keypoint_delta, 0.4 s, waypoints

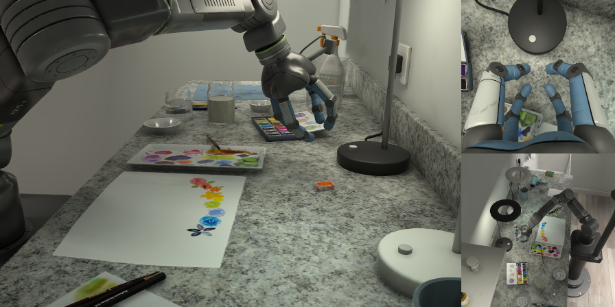R 154 236 850, 49 87 9, -46 35 -81, 41, tips 0 -28 146, 28 0 146, 0 28 147, -29 0 146. Camera 322, 0 32 95, 100 1 0

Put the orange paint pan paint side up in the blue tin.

R520525402498501504500501503t500500500i500500500m500500500r500500500
